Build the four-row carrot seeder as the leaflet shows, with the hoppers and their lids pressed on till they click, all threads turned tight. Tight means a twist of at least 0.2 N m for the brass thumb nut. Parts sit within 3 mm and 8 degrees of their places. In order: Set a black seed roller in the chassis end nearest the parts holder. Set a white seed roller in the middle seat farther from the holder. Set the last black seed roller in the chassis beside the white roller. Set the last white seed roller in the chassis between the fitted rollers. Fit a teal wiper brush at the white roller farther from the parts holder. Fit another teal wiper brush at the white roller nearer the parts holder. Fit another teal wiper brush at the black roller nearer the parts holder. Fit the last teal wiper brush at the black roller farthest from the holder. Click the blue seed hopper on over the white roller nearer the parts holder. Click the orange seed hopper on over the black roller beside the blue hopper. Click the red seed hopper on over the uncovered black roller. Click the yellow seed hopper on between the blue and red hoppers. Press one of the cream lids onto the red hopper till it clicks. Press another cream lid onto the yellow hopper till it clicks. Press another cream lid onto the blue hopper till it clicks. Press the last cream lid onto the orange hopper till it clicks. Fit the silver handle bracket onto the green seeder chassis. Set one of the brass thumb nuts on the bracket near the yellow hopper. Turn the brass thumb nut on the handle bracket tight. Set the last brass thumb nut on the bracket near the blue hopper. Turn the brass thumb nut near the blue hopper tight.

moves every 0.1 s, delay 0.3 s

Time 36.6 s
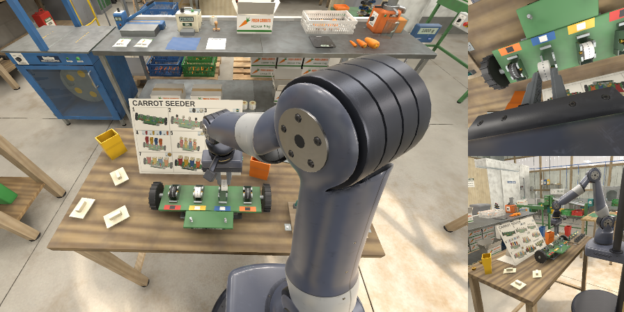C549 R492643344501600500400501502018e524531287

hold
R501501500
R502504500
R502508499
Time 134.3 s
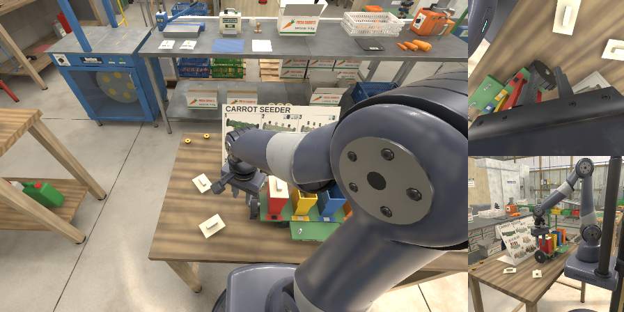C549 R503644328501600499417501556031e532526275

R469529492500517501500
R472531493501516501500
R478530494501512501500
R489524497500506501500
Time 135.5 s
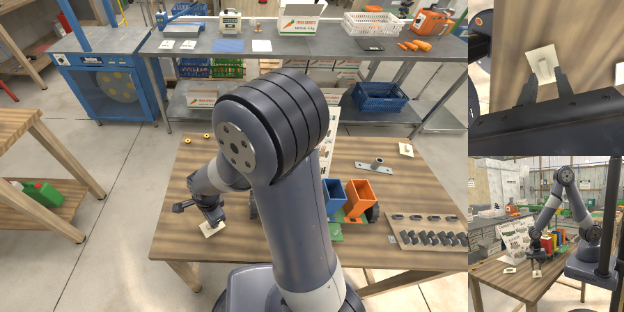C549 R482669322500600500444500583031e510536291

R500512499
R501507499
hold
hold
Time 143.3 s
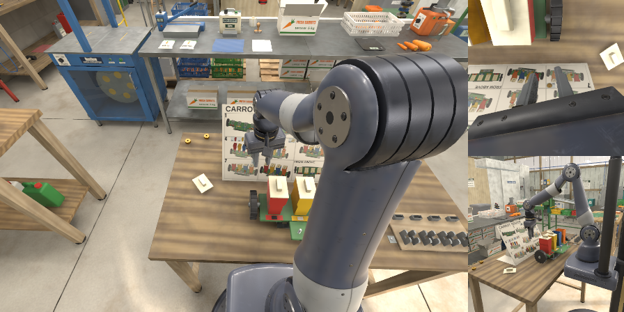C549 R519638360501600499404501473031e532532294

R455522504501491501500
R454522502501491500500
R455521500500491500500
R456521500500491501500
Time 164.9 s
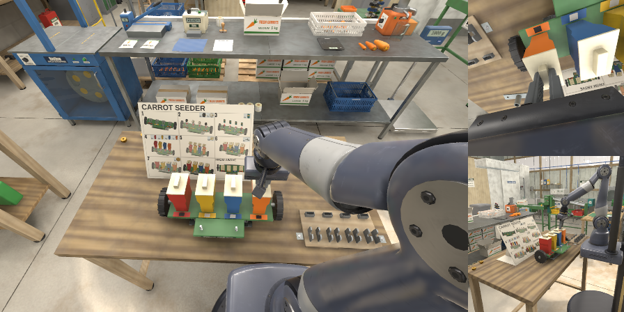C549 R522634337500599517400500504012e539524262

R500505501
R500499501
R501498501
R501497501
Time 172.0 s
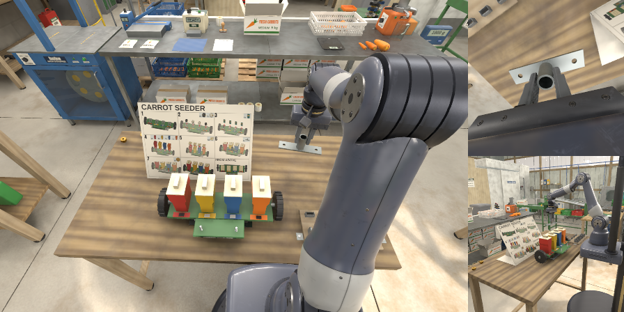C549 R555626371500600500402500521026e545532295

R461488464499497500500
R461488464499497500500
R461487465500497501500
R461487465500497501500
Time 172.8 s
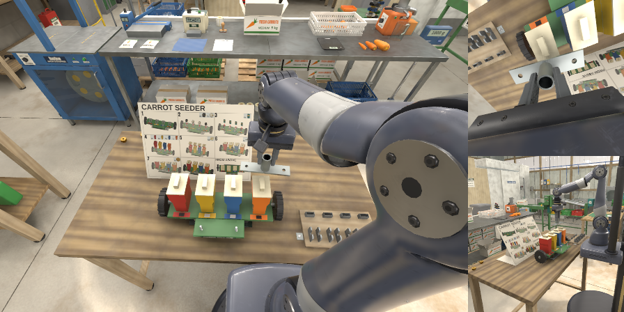C549 R520615340501600500401501512026e539525264

R461491465500496500500
R460496465500497500500
R465512469500498501500
R472528475499498501500
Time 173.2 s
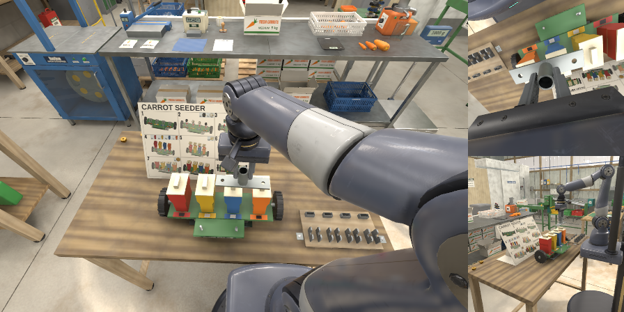C549 R502611325501600500400501507026e542524255

R483542485
R492550494
R498553498
R500551499
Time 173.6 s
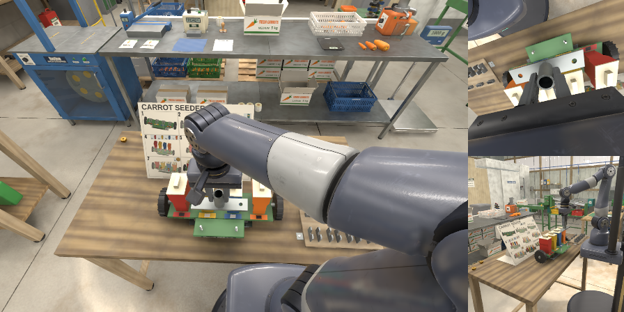C549 R490622314500600500400501504026e540524258

R501541499
R501527500
R501514500
hold
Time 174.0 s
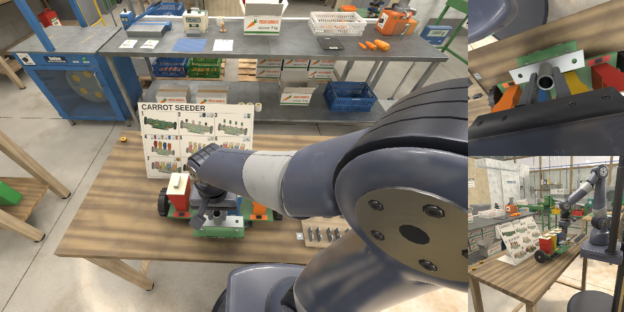C549 R489643313500600499400500504026e531526269

hold
hold
hold
hold
R501499500
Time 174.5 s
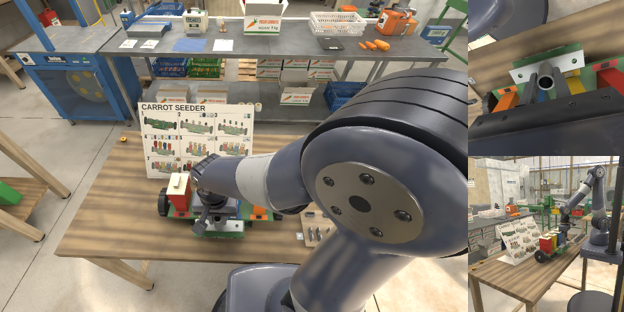C549 R489647313500600499400500504026e528526272

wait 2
R500502500
R499505500499499500500
R500507500
R501508500
R501509500
R501510500
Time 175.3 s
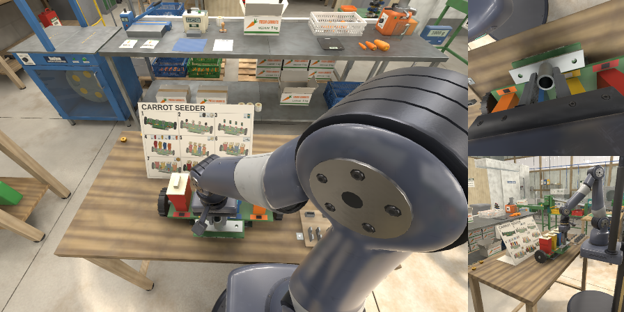C549 R489649314500600499400500503026e526527274

R501510499
R501508499
R501504500
hold
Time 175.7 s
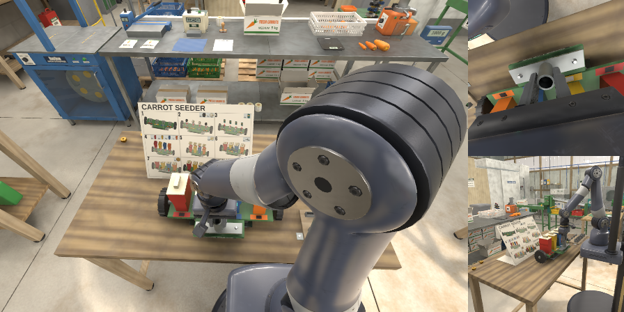C549 R489654314500600499400500503026e523528277

hold
R501501500500500499513
hold
hold
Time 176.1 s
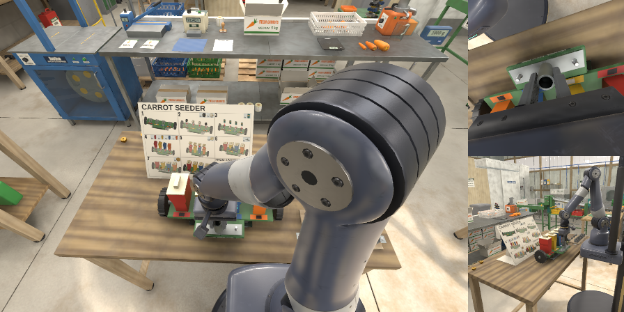C549 R489655314500600499400500504026e523528277

hold
R501493499
R501480500
R501471500
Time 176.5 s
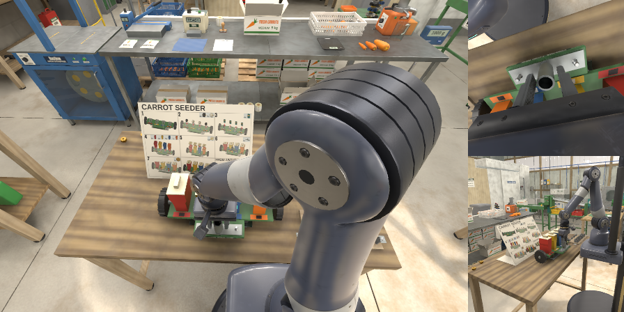C549 R489656314500600499400500503039e522528278

R501469500
R501477500
R501489499
hold
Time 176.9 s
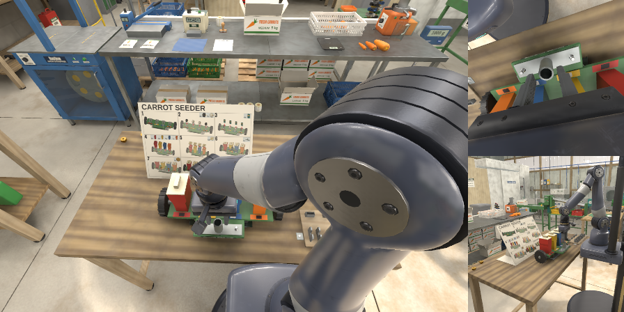C549 R489645314500600499400500503039e529526270

hold
hold
B500502500
B500509500
B499518500
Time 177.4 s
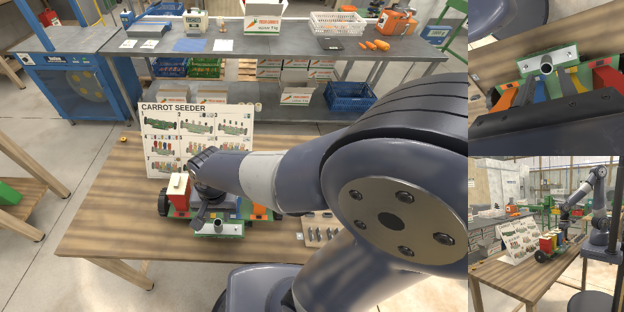C549 R489642313501600499400501503039e531526269

B499527500
B499536500
B499543500
B498550499
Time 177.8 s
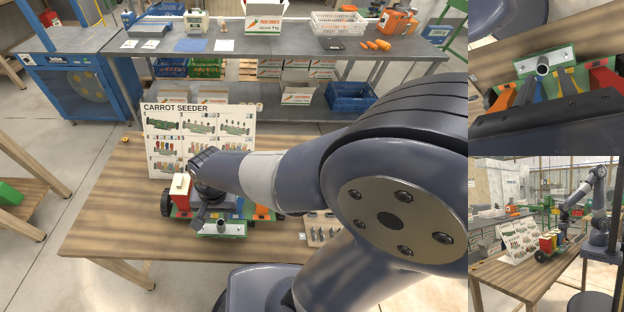C549 R488642313500600499400500503039e528526269

R500500500 B498557499
B498561500
B498564500
B498567500
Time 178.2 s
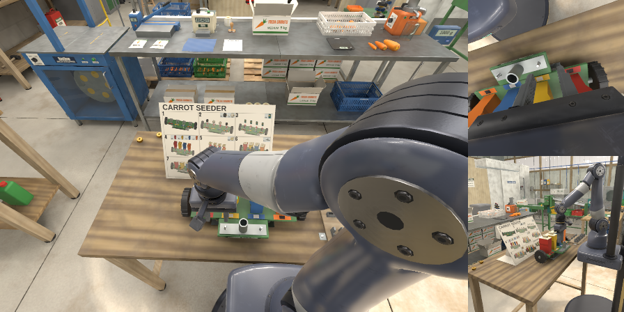C549 R488642313500600499400500503039e527526269

B498568500
B498569499
B498567499
B498563500
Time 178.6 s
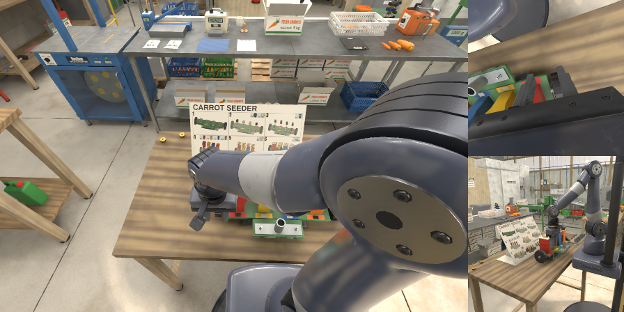C549 R489642314501600499400501503039e527526269

B498558500
B498553500
B499548500
B499541500
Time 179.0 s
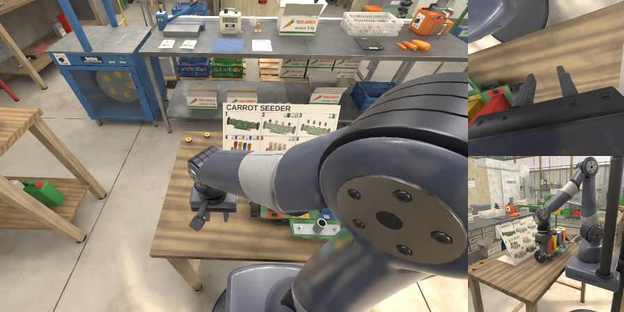C549 R489642314501600499400501503039e528525269

B499532499
B499523499
B499513500
hold
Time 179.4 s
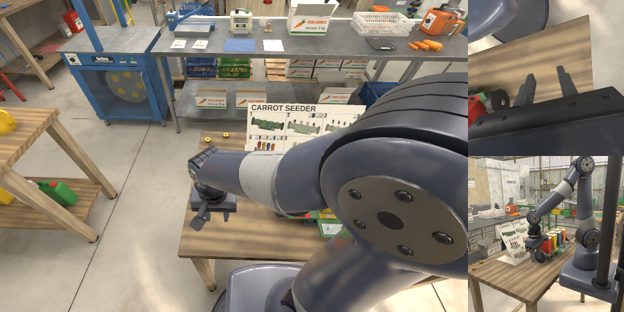C549 R489642313501600499400501503039e530525269

hold
hold
hold
R500500502500500500504
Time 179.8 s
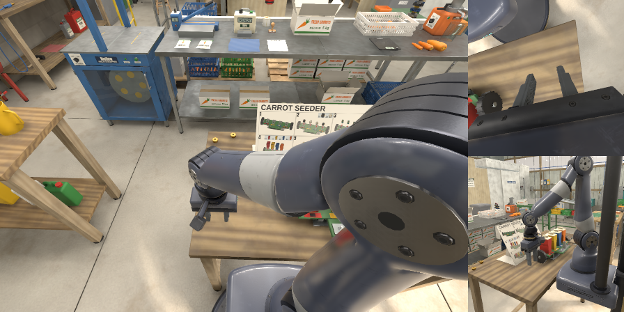C549 R489642314501600499400501504039e531525269

R500502510501500500500
R499504521
R497507535502500500500
R496509548503500500500
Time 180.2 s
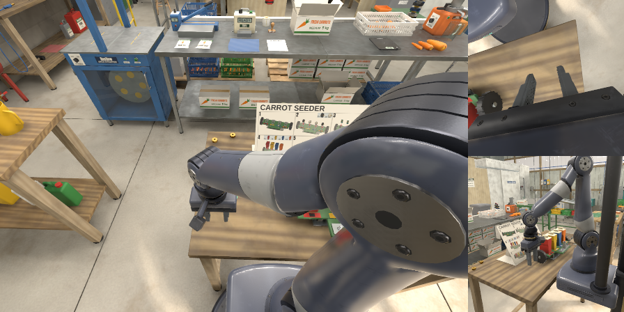C549 R489642315501600499400501503043e530526270

R496511554504499500500
R496511554504499500500
R495510553504500500500
R495510553504500500500
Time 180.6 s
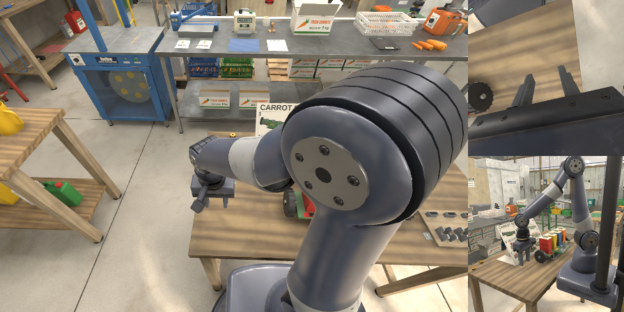C549 R487646332501600502400501503043e523530283

R496510553505499500500
R496510552505499500500
R495510553504500501500
R495510554504500501500
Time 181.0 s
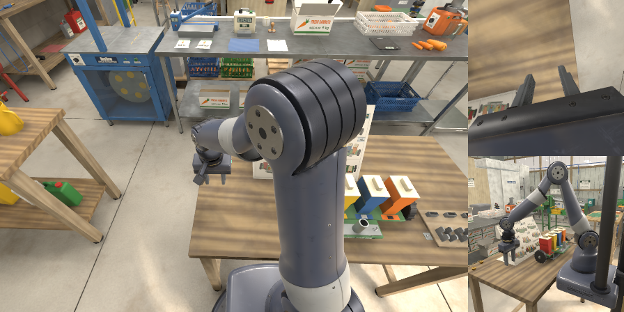C549 R485651355501600507400501503043e517537298

R496510553504499500500
R496510552504499500500
R495510552505500500500
R495510553505500500500
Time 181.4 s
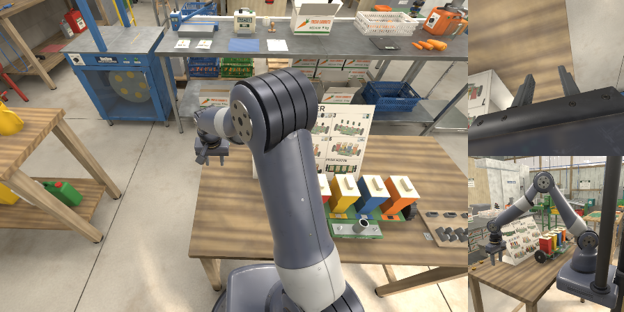C549 R483656379501599513400500502043e513548313

R495510553504500500500
R495510553504500500500
R495512550504499501500
R496514545504499501500
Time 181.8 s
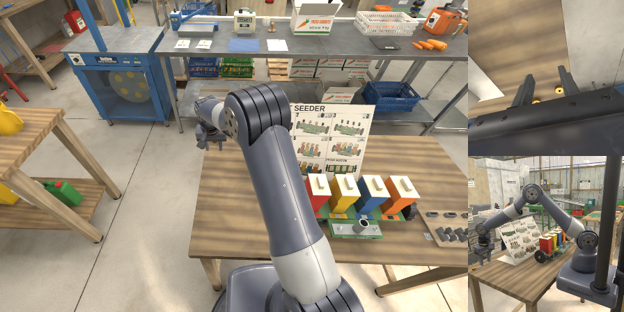C549 R481661403501598518400501502043e510563326

R498517529503500500500
R499518514502500500500
R500510503
R501502500
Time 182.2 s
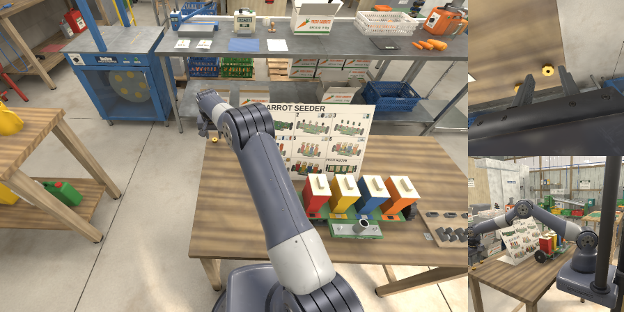C550 R479667423501597523400500501043e508582336

R501499499
hold
hold
hold
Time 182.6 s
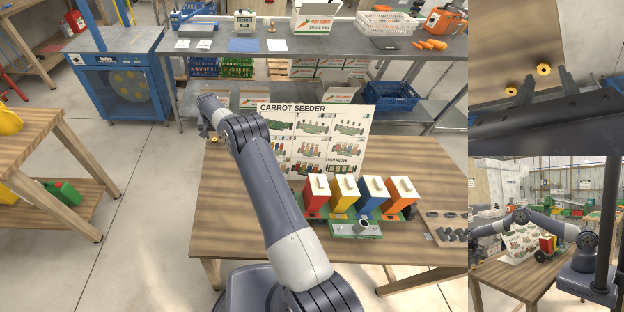C550 R479671425501597524400500501043e508585337

hold
R501498498
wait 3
R501505499
R502510498
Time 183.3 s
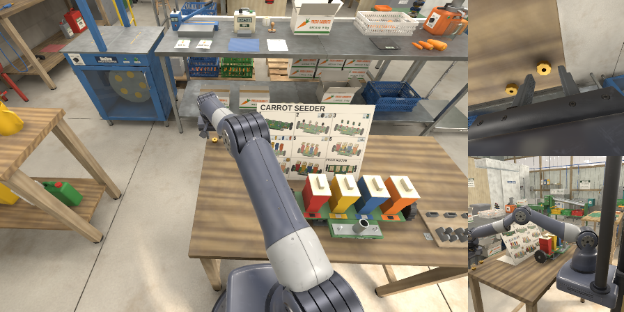C550 R479671425501597524400500501043e508584337

R502512498
R501509499
R501505499
hold
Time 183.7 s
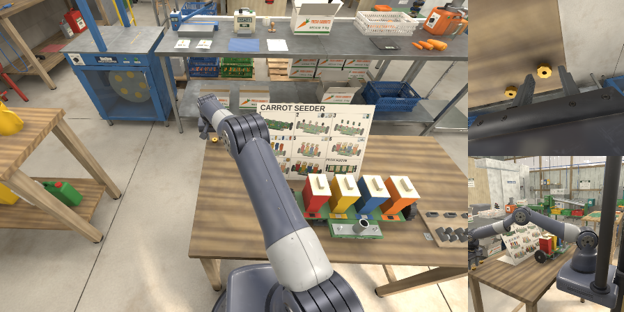C550 R479674425501597524400500501043e508586338

hold
R501499499500501500460
R501499499500501500460
R501499499500500500462
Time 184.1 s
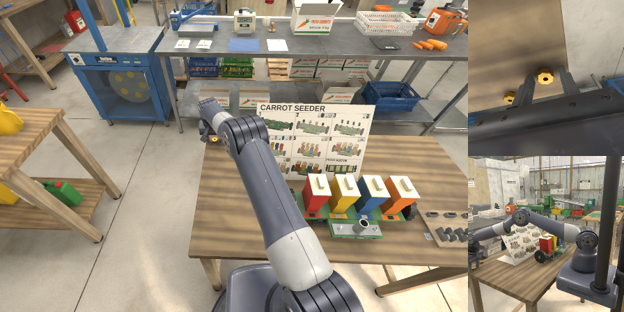C550 R479677425501597524400500501043e508586338

hold
hold
hold
hold
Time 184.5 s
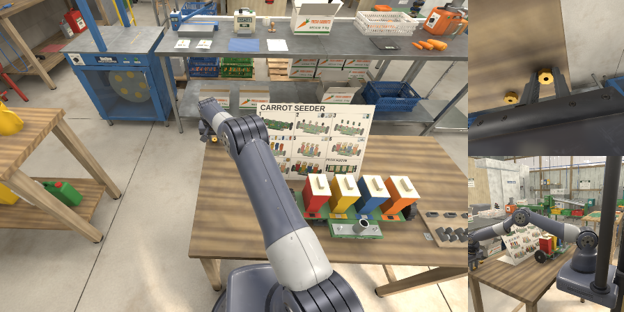C550 R479677425501597524400501502024e508587338

hold
R501488499
R502477496
R506471483501498501500
R511474469500496500500
R516480457500495500500
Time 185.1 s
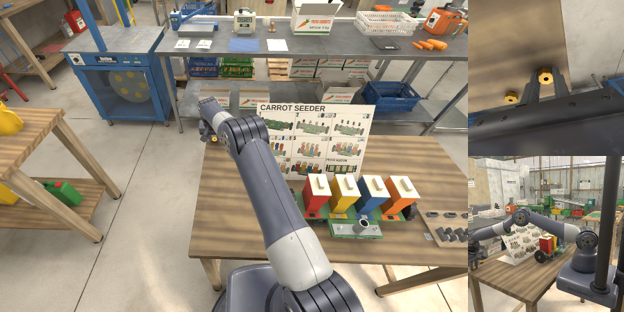C550 R479674424501597524400500502024e508583337

R518489450499494500500
R519493447499493500500
R519494448499493500500
R519494448500494500500
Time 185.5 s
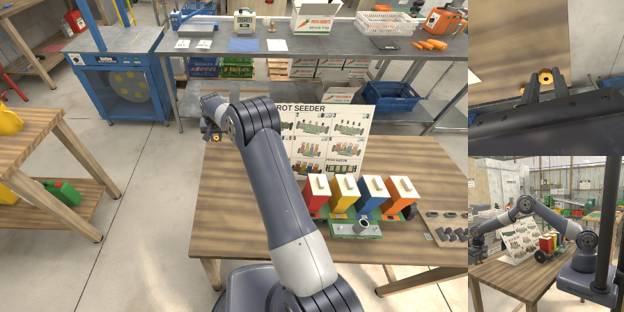C550 R484664410499597525400500495024e513561326

R519494448500494500500
R519493447499494500500
R519493447499494500500
R519494447499493500500
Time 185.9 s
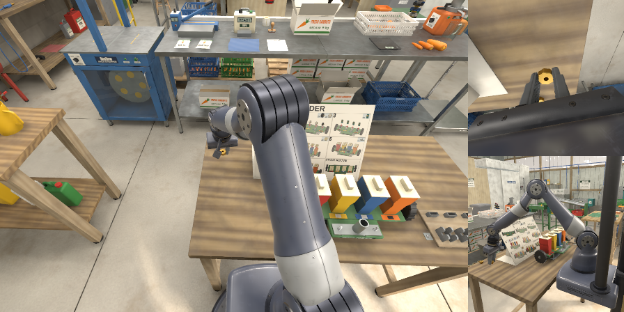C549 R492662388496597525401500485024e518546313

R519494447499493500500
R519494447499494500500
R519494448500494500500
R519493447500493500500
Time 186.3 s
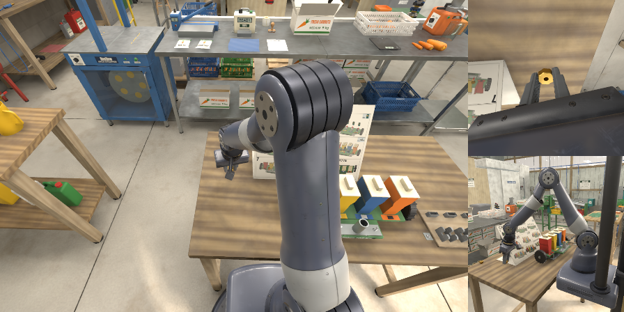C549 R500659365494597524403500475024e524535298

R519493448499493500500
R521494449499493499500
R524494451500494500500
R531494456500494500500
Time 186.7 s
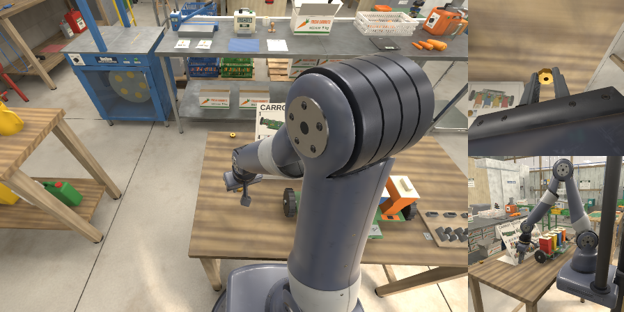C549 R507656342491597523406500465024e531528282

R538493463499493500500
R544494473499493500500
R550494481499494500500
R552495490499494499500
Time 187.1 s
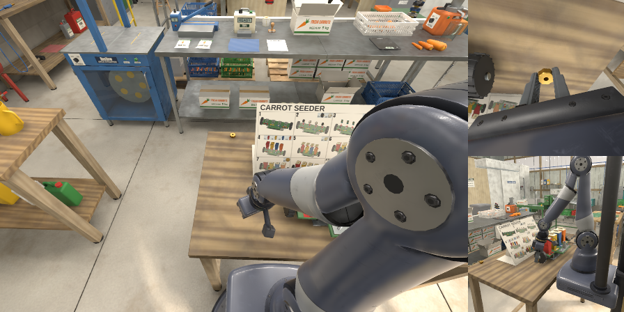C549 R519653322489597522410500456024e539525263

R553495497500495499500
R554495501500495500500
R556495502500495500500
R555496501500495499500
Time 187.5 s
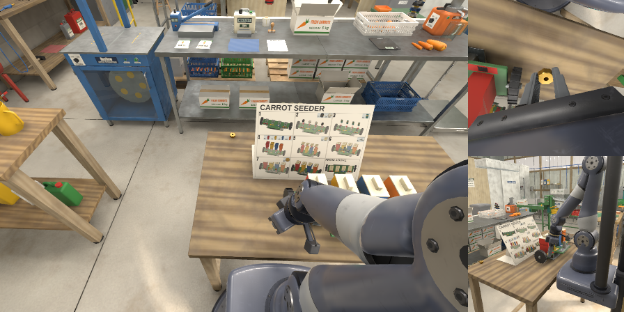C549 R541651314487597521415500448024e539524255

R556496501500495499500
R553498501499496499500
R548502501499496499500
R533509501
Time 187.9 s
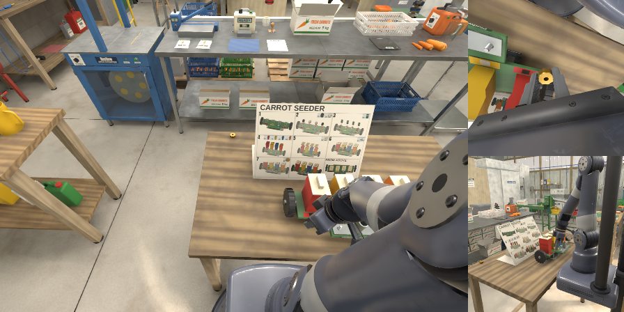C549 R565649314485597520419500441024e544525262

R517515501500499500500
R506511501
hold
hold
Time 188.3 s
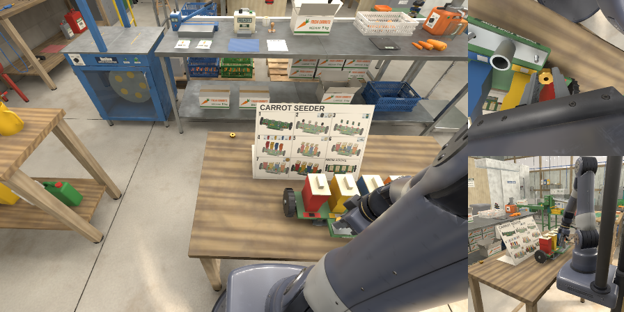C549 R581651314485597519422500437024e554526270

hold
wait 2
R500501501
hold
R500500501
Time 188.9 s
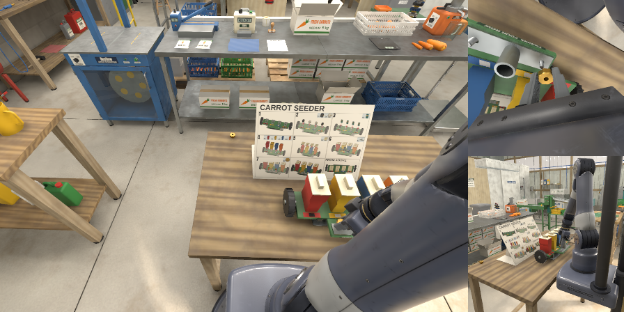C549 R582653314485597519422500437024e555527271

hold
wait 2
R504500499
R507500498500499500500
R505500498
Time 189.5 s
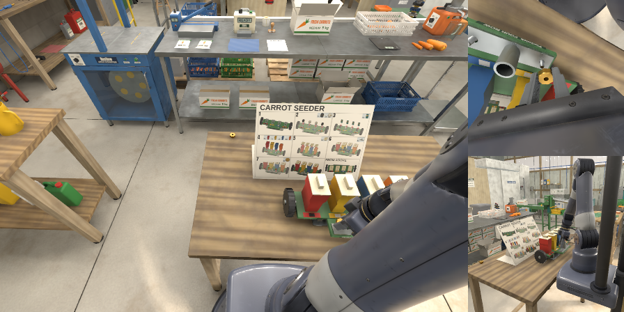C549 R582654314485597519422500437024e555527272

hold
hold
hold
hold
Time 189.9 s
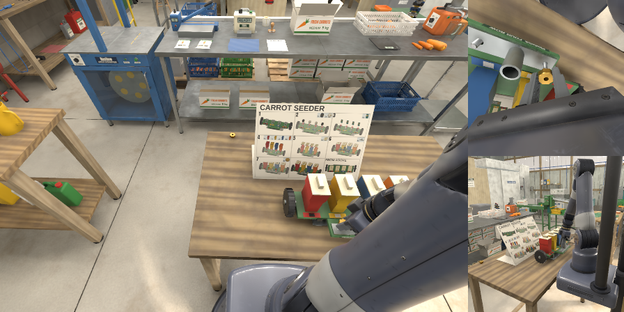C549 R584654314485597519423500437024e557527272

R500501500
R500503500
R500505500
R500506500
R500504499
hold
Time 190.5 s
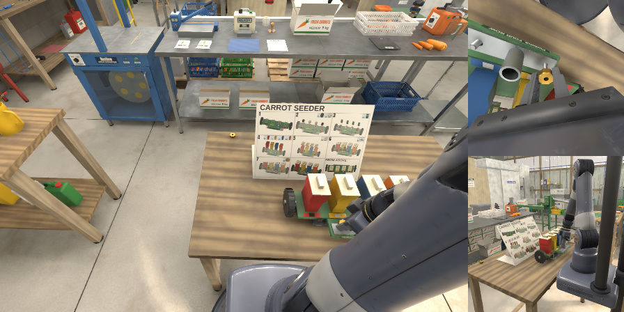C549 R584655314485597519423500436024e558527273

R500500500
hold
R501500500
R500504500
R500507500
R500506500
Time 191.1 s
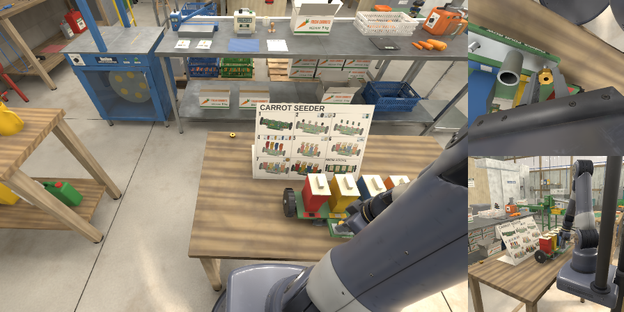C549 R584656313485597519423500437024e559528274

R501503500500502499500
R501501500500508500500
R501501501500515500500
R501501501500519499500
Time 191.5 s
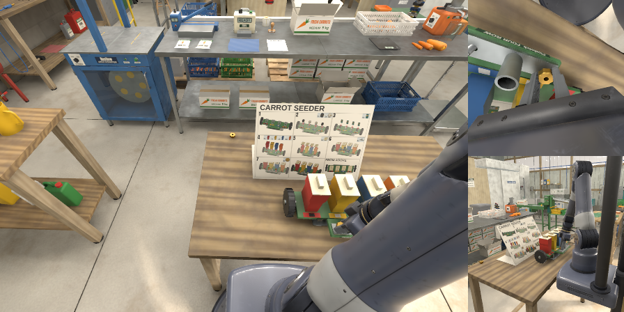C549 R584659313485597519423500437024e561528275

R501501500500520500500
R501501500500519500500
R501501500500518499500
R501501500500519499500
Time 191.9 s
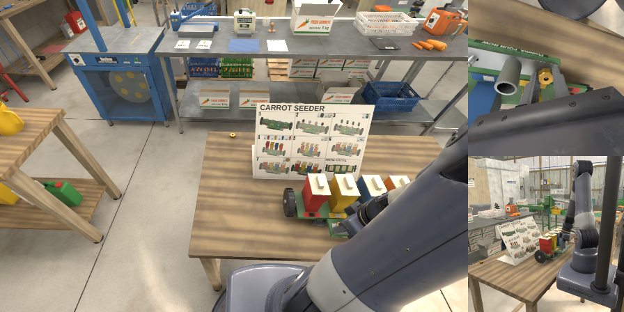C549 R584659314489597522410500456024e559528274

R501501500500520500500
R500501500500519500500
R500501500499519499500
R500501500499519500500
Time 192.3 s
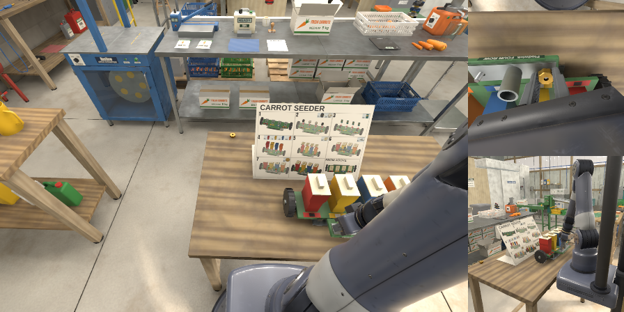C549 R584659314496597524402500483024e557527273

R500501500500519500500
R500501500500519499500
R500501500500518500500
R500501500500518500500
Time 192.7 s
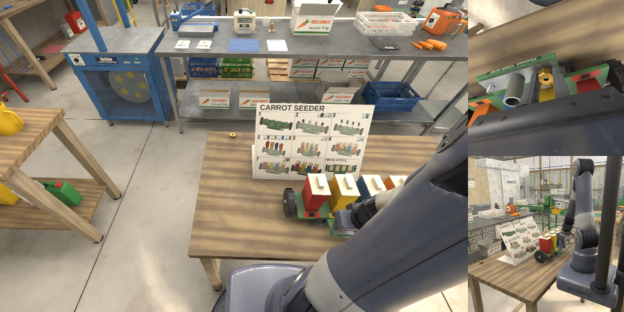C549 R584659314503597524401500512024e555527272

R500501499500519500500
R500501499500519500500
R500501499499519500500
R500501499499519500500
